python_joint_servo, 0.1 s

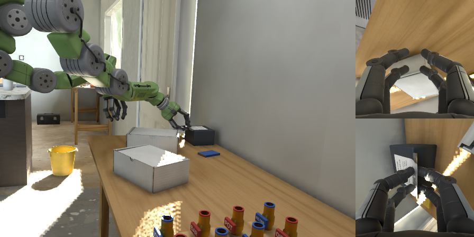R joints -25 43 11 34 119 67 44, 778 -27 89, 71 -30 -64, -59 24 -77, 0, tips 18 -7 147, 18 9 147, -18 10 146, -18 -8 147. L joints 1 -23 81 54 144 136 -29, 497 146 121, 8 -24 -97, 95 31 0, 20, tips 18 18 147, 18 -18 147, -18 -18 147, -18 18 147. Torso joints 753. Base. Camera -247 -1047 372, 68 72 -17, 73 -68 6
right.servo_j([-0.441, 0.742, 0.188, 0.590, 2.072, 1.166, 0.768])
right.gripper.move(0.000)
right.move_thumb(0.018, -0.007, 0.147)
right.move_index(0.018, 0.009, 0.147)
right.move_middle(-0.018, 0.010, 0.146)
right.move_ring(-0.018, -0.008, 0.147)
left.servo_j([0.020, -0.398, 1.411, 0.938, 2.507, 2.369, -0.514])
left.gripper.move(0.020)
left.move_thumb(0.018, 0.018, 0.147)
left.move_index(0.018, -0.018, 0.147)
left.move_middle(-0.018, -0.018, 0.147)
left.move_ring(-0.018, 0.018, 0.147)
torso.move(0.753)
base.move(0.000, 0.000, 0.000)

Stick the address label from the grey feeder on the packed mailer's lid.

right.servo_j([-0.441, 0.731, 0.199, 0.600, 2.074, 1.175, 0.756])
right.move_thumb(0.018, -0.006, 0.147)
right.move_index(0.018, 0.004, 0.147)
right.move_middle(-0.018, 0.006, 0.146)
right.move_ring(-0.018, -0.004, 0.147)
left.move_thumb(0.017, 0.018, 0.147)
left.move_middle(-0.018, -0.019, 0.147)
left.move_ring(-0.018, 0.019, 0.147)
